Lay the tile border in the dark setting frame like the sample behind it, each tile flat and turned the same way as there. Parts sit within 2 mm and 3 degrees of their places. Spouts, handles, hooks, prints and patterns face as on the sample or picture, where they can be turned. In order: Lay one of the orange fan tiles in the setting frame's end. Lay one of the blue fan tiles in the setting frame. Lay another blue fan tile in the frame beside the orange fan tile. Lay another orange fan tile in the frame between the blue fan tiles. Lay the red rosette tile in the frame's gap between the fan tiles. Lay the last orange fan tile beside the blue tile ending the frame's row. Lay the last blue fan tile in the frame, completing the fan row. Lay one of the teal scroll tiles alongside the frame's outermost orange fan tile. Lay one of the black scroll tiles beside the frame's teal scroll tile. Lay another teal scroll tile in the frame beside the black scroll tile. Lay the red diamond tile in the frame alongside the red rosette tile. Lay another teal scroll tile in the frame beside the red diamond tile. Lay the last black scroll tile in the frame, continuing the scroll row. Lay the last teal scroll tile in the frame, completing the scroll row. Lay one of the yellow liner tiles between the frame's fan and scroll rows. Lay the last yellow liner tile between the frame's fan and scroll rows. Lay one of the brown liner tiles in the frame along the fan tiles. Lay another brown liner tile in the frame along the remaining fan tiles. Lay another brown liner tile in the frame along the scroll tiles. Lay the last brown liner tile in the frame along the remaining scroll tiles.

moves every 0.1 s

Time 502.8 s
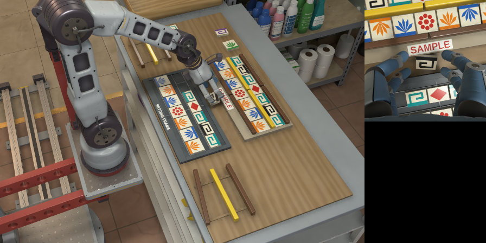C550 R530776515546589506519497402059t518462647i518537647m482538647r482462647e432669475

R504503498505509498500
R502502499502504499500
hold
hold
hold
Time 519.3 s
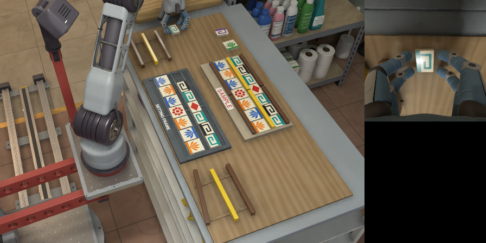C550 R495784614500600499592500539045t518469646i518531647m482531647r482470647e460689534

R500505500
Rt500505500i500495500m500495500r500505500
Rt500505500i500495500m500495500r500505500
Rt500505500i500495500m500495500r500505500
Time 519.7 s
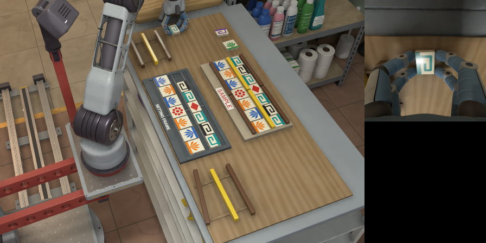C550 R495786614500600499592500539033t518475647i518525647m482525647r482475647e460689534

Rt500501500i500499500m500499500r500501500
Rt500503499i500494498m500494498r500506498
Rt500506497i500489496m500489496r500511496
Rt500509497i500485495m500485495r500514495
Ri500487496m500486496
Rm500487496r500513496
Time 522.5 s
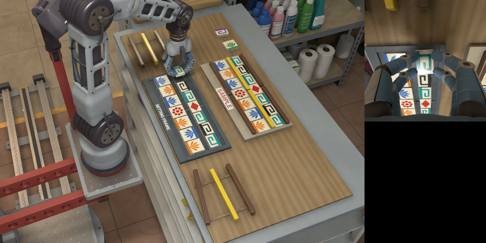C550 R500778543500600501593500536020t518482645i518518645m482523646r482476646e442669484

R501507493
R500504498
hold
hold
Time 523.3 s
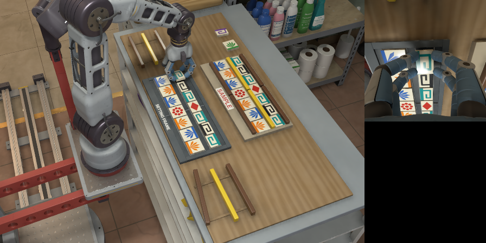C550 R500780541498600504594501535020t518482645i518518645m482523646r482476646e442669483

R501501499508502503500
R502501499508502503500
R501501499506501502500
hold
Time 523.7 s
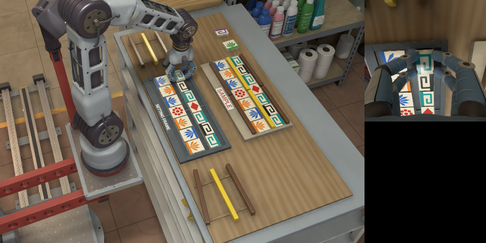C550 R500780541494599514594501533020t518482645i518518645m482523646r482476646e441669482

R500500500
hold
hold
R500502500
R500504500
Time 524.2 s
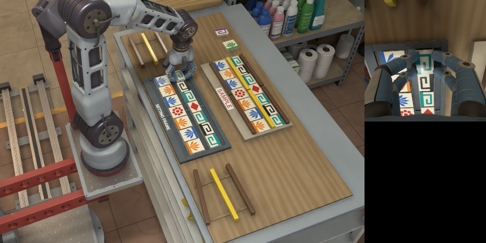C550 R500781541494599514594501533020t518482645i518518645m482523646r482476646e441669482

R499505500
R499505500
R500504500
R500503500t500502499i500494498m500490497r500510497
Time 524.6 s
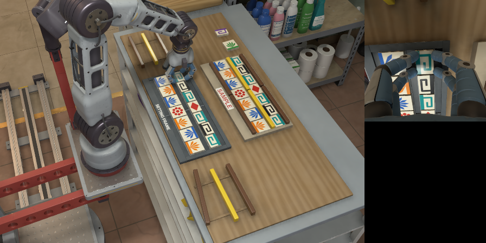C550 R500783541494599514594501533020t518482645i518518645m482523646r482476646e442669483

R500501500t500501499i500498499m500497499r500504499
Rt500499500i500501500m500501500r500499500
hold
Rt500498500i500501500m500501500r500499500
Rt500498500i500502500m500501500
Rt500496500i500504500m500503500r500497500
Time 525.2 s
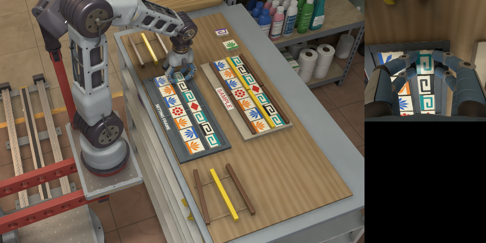C550 R500783541494599514594501533024t518480644i518520645m482525646r482474646e442669483

hold
Ri500503500
Rt500497501i500504501
Rt500496501i500504501r500501500
Rt500496501i500504501r500501500
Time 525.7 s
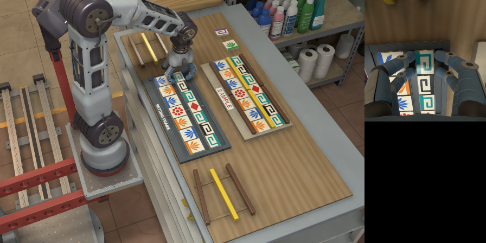C550 R500783541494599514594501533033t518475645i518525645m482528646r482471646e442669483

Rt500497501i500503501
hold
Rt500499501
hold
R500497500
R500493501
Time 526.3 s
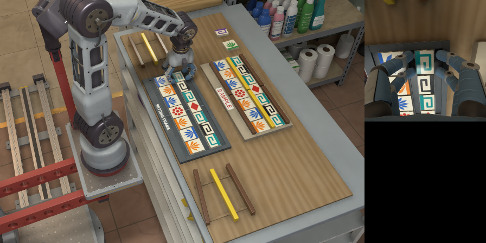C550 R500783541494599514594501533039t518472647i518527646m482528646r482472646e442669482

R498487503
R496482507t500502500i500499500m500499500r500501500
R488484516499500500500t500505500i500496500m500495500r500505500
R480490527498500499500
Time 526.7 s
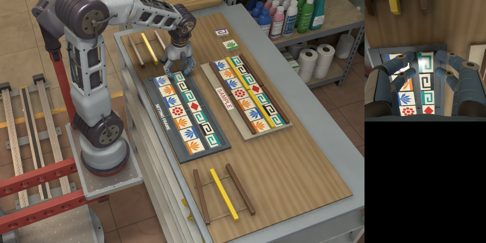C550 R498776544495599513594501533036t518474647i518526646m482527646r482473646e439669481

R472495539497499499500t500505500i500496500
R467498546496499499500t500501500i500498500
R464500550495499498500t500505498i500493498m500493498r500507498
R463501550495499498500t500501500i500498500m500498500r500502500
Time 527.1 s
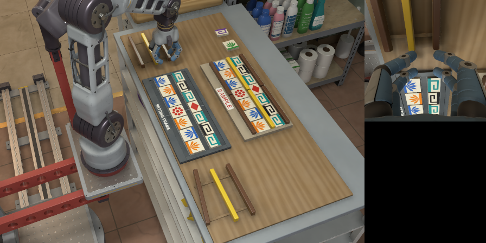C550 R486775561497600507594500534028t518478646i518522646m482522646r482478646e441669487

R464502549496499498500t500503499i500497499m500497499r500503499
R468503545496499499500t500499501i500502501m500501501r500499501
R475505534497499499500t500501500i500498500m500498500r500502500
R484505523498499500500t500504499i500493498m500493498r500507498
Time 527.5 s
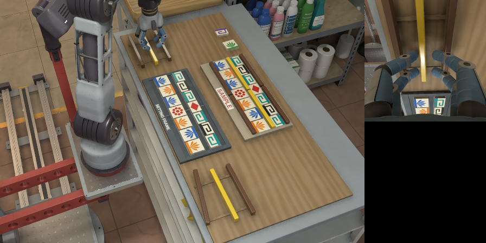C550 R473776579500600500594500535024t518480646i518520646m482520646r482480646e443672500

R491504512499500500500t500499501i500501501m500501501r500499501
Rt500498501
hold
hold
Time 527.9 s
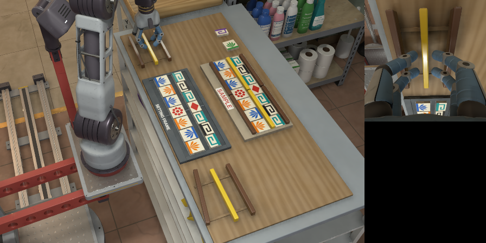C550 R471777582500600499594500535025t518479647i518520647m482520647r482480647e444672503

R500505500m500501500r500499500
R500509499
R501511499
R501510500t500502500i500498500m500498500r500502500
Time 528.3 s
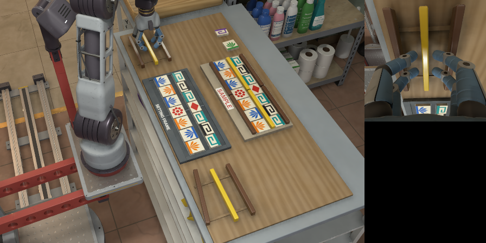C550 R471780582500600500594500535026t518479647i518521647m482521647r482479647e444673504

R500508500t500505500i500495500m500495500r500505500
R500505500t500506500i500494500
Rt500505500i500494500m500495500r500506500
Rt500505500i500494500m500495500r500506500
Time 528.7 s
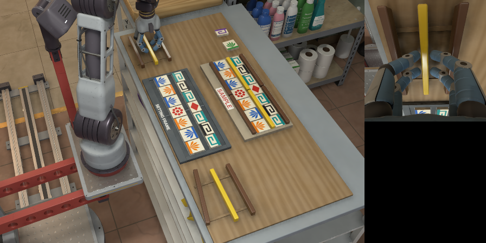C550 R471783582500600499594500535015t518485647i518516647m482516647r482484647e445673505

Rt500505500i500494500m500495500r500506500
Rt500506500i500494500m500495500r500506500
Rt500503499i500496499m500497499r500503499
Rt500506497i500491496m500492496r500508496
R500500500t500509495i500486493m500487494r500513494
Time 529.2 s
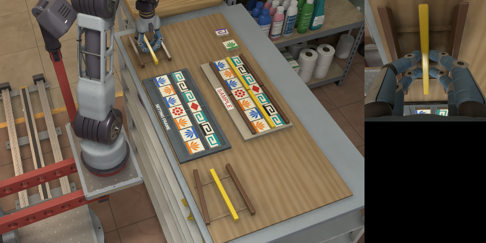C550 R471783582500600500594500535010t518487647i518513647m482513647r482487647e445673505

R500496500i500485493m500486494r500514494
R500491500
R501482497t500509496
R503476493
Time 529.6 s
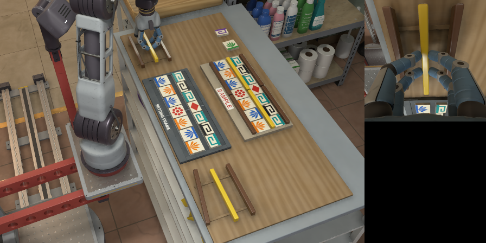C550 R471778581500600500594500535009t518487647i518512647m482513646r482488647e444672503

R508478481
R514485468
R521493454
R524497447
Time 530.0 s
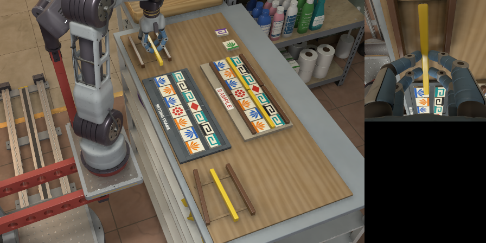C550 R478773567500600500594500535009t518487647i518512647m482513646r482488647e442670492

R526500442
R526500441
R527500441
R527500441
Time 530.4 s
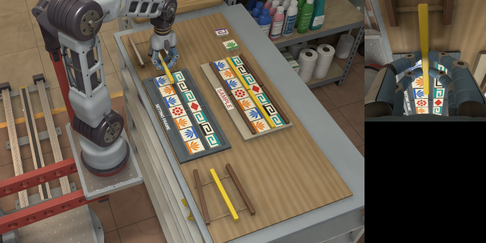C550 R488773543499600500594501535009t518487647i518512647m482513646r482488647e436669478

R527500441
R527500441
R527500441
R527500441
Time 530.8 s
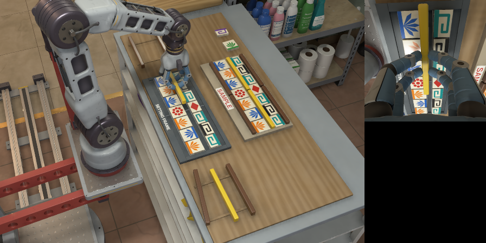C550 R498773519499600501594501535009t518487647i518512647m482513646r482488647e428669472

R527499441
R527500441
R527500441
R527501442
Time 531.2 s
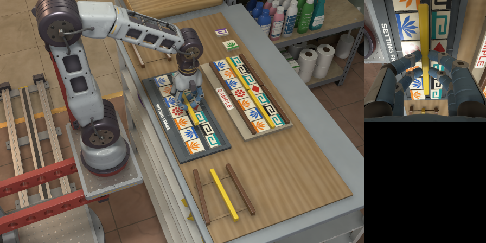C550 R508773496499600501594501535009t518487647i518512647m482513646r482488647e426669474

R524502448
R520504457
R514506472
R508506485
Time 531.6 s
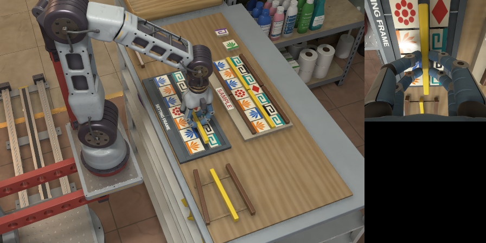C550 R515775481499600501594500535009t518487647i518512647m482513646r482488647e431669477

R503505495
R501503498
hold
hold
hold
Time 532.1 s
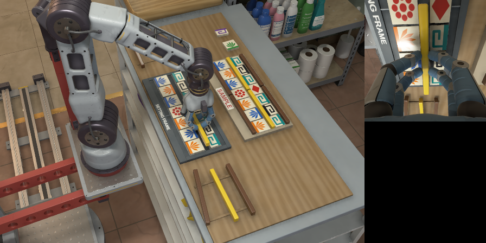C550 R515776480499600500594501535009t518487647i518512647m482513646r482488647e432669477

R500504501
R500508501
R500511501
R500511500
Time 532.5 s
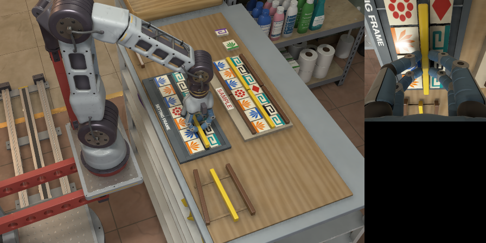C550 R515779480499600500594500535009t518487647i518512647m482513646r482488647e434669477

R500509500
R500506500t500507497i500489495m500490496r500510495
Rt500502499i500496499m500497499r500504499
Rt500499500i500501500m500501500r500499500
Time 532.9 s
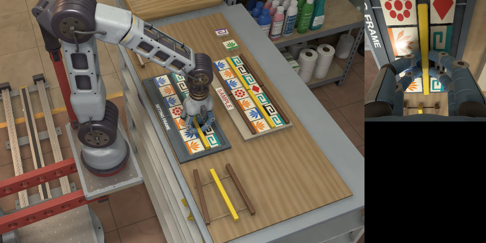C550 R515781480499600500594501535010t518487647i518513647m482513647r482487647e436669477

hold
Ri500501500m500501500r500499500
Rt500499500i500501500r500499500
Rt500497500i500503500m500503500r500497500
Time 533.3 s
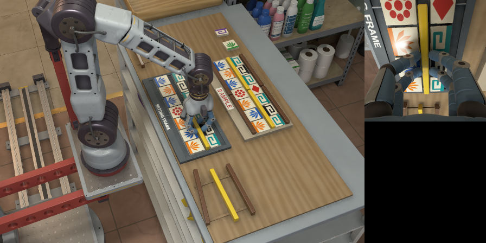C550 R515781480499600500594500535013t518485647i518514647m482515647r482486647e436669477

Rt500496500i500504500m500504500r500496500
Rt500498500i500504500m500503500r500495500
Ri500502500r500498500
hold
hold
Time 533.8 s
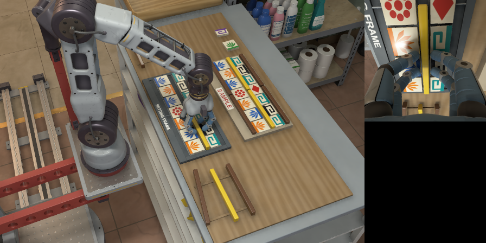C550 R515781480499600500594501535018t518483647i518517647m482518647r482482647e436669477

R500498500
R500495499
R501490497m500499500
R503486492t500499500i500502500m500501500r500499500
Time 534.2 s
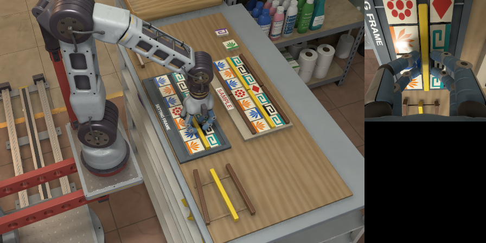C550 R516778479500600500594500535018t518483647i518517647m482518647r482482647e434669477

R506487480t500496500i500504500m500503500r500496500
R510492467
R514497453r500497500
R517499444r500499500
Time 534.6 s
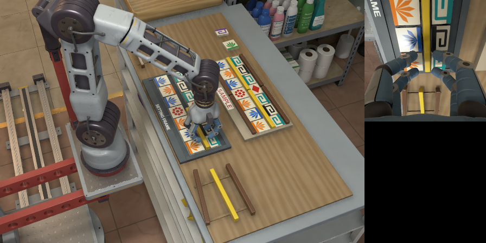C550 R520775464499600501594500535026t518479647i518521647m482520647r482479647e437669477

R518500439
R518500438
R518500438
R519501438
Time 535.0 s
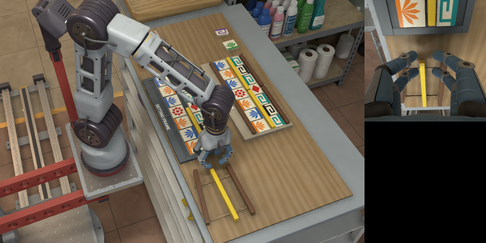C550 R527775440499600501594500535026t518479647i518521647m482521647r482479647e448670472

R518502441
R516504446
R513505458
R509506472
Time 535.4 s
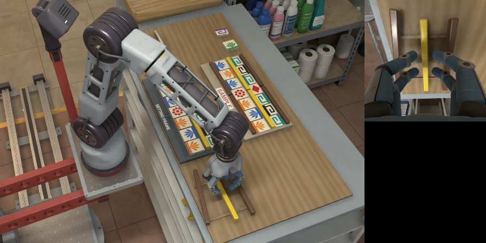C550 R533777420499600501594500535026t518479647i518521647m482521647r482479647e460673463

R504504486
hold
R501501499
hold
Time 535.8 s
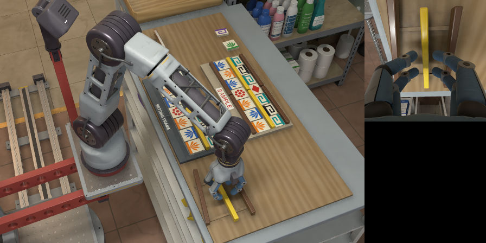C550 R534778417499600501594500535026t518479647i518521647m482521647r482479647e462673461

hold
hold
R500504501
R500508501
R500511500500499500500
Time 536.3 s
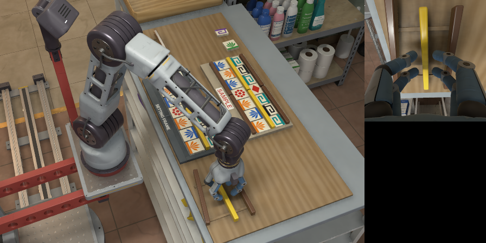C550 R534779417499600501594500535026t518479647i518521647m482521647r482479647e462674461

R500510500t500502500i500498500m500498500r500502500
R500507500t500506500i500495500m500495500r500505500
R500504500r500505500
R500502500t500506500i500494500m500495500r500505500
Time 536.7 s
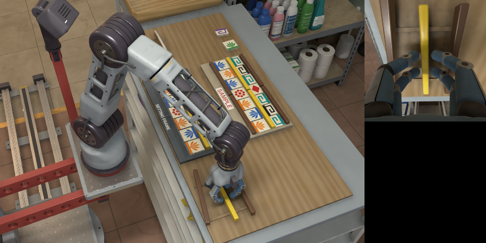C550 R534782417500600500593500536018t518483647i518518647m482517647r482482647e464674460

Rt500506500i500494500m500495500r500505500
Rt500506500i500494500m500495500r500505500
Rt500501500i500494500m500494500r500505500
Rt500502499i500497499m500498499r500502499
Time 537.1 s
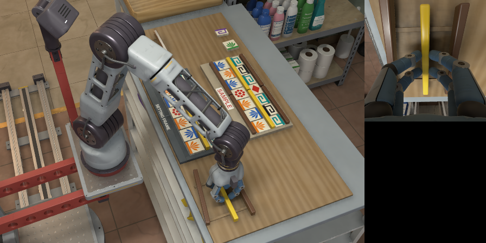C550 R534783417500600500593500536011t518487648i518514648m482514647r482486647e464674460

Rt500506497i500492496m500493497r500506497
R500500500t500510496i500488495m500489495r500512495
R500496500t500512495i500486494m500486494r500514494
R499491501
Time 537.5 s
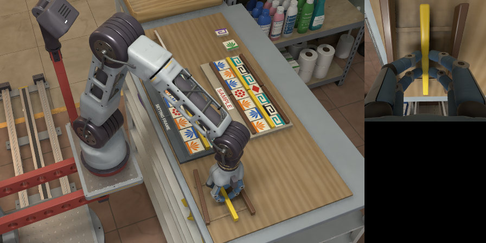C550 R534782417499600500593500536009t518488647i518513647m482513647r482487646e463674460

R499482503i500486494
R497476508t500510496
R493478522
R488485537
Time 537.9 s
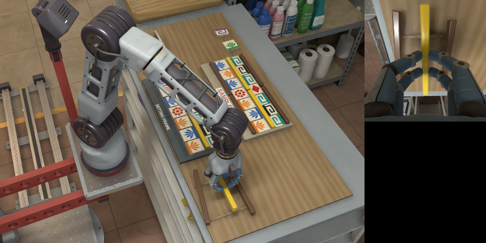C550 R532774423500600500593500536009t518488647i518513647m482513647r482487646e458672464

R483493552
R479497561
R477499567
R477500568
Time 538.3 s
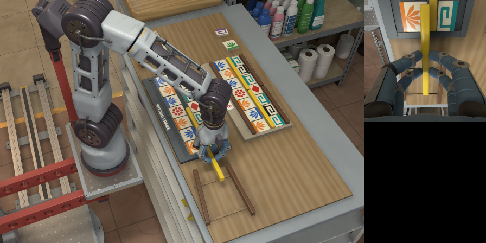C550 R523773448500600500593501536009t518488647i518513647m482513647r482487646e445669474

R477500569
R477500568501499501500
R477499568
R477500568
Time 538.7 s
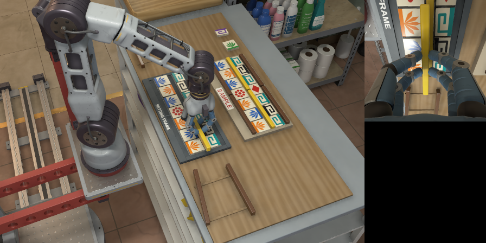C550 R514773476499600499593501537009t518488647i518513647m482513647r482487646e431669477

R477500569
R477500569
R478499569
R478500567
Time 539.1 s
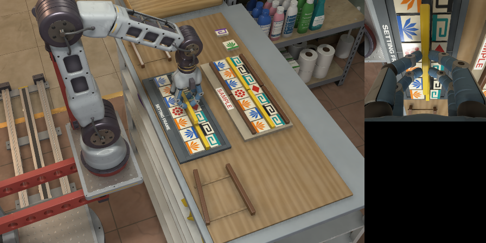C550 R505773503499600499593501537009t518488647i518513647m482513647r482487646e426669474

R480502561
R482504553501499500500
R488506537
R494507522
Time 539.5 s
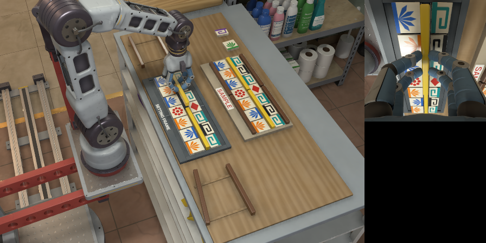C550 R499774521500600499593501538009t518488647i518513647m482513647r482487646e430669474

R498505509
R500503503
hold
hold
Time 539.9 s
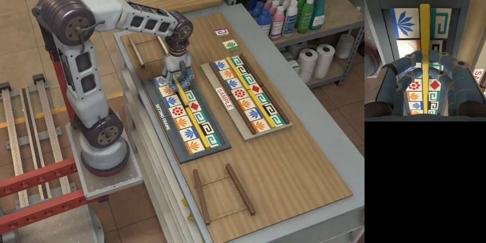C550 R499776523499600499593501538009t518488647i518513647m482513647r482487646e432669475

hold
R500504501501500500500
R499508500
R499512500
R500511500
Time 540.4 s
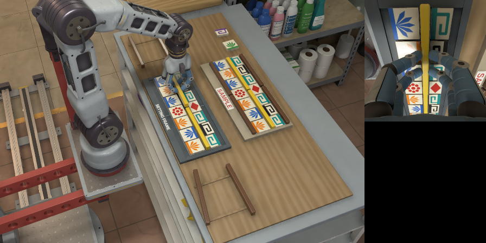C550 R499778523499600500593501538009t518488647i518513647m482513647r482487646e433669475

R500509500
R500505500t500508497i500489496m500490496r500509497
R500503500t500503499i500496499m500496499r500503499
Rt500499500i500501500m500501500r500499500
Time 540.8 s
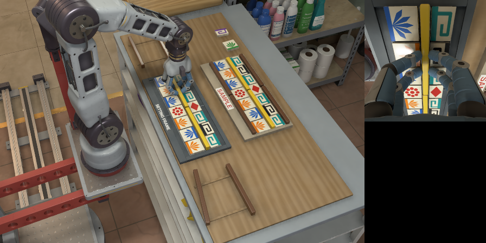C550 R499781523499600500593500538009t518488647i518513647m482513647r482487647e434669476

hold
Rt500499500i500501500m500501500
Ri500501500m500501500r500499500
Rt500497500i500503500m500503500r500497500
